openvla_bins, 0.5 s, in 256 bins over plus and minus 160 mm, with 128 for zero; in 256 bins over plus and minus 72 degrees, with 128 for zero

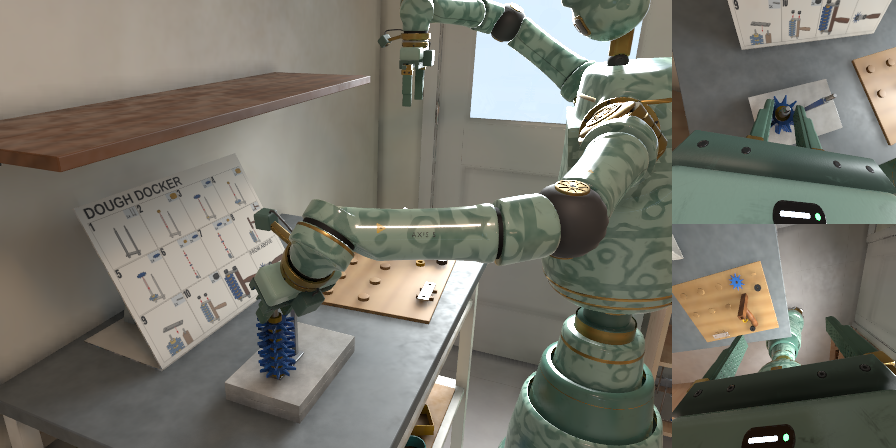R 190 -311 1337, 1 93 36, 36 -34 87, 110. L -90 127 798, -39 54 74, 79 -22 57, 29. Base. Camera 552, -1 -93 -36

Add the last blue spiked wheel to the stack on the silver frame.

128 128 128 128 128 128 255 130 92 124 127 138 131 152 128 128 128
